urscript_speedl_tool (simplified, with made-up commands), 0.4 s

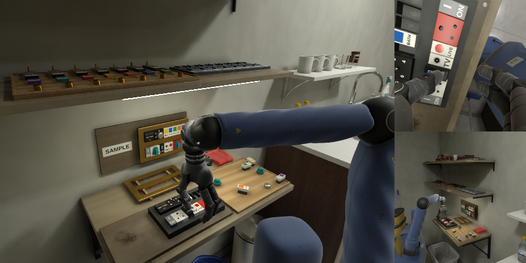R 11 521 613, 5 100 -4, 77 -7 -64, 58, tips 0 -41 176, 15 40 178, -15 39 178. Base. Camera 602, 1 38 93, 100 -2 0

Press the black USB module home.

speedl(in_tool([0.001, 0.001, 0.039, 0.00, 0.00, 0.00]), a=5)
rq_move(157)
set_thumb([0.000, 0.003, 0.002])
set_index([0.000, 0.000, 0.000])
set_middle([0.000, 0.000, 0.000])
set_base([0.000, 0.000, 0.000])
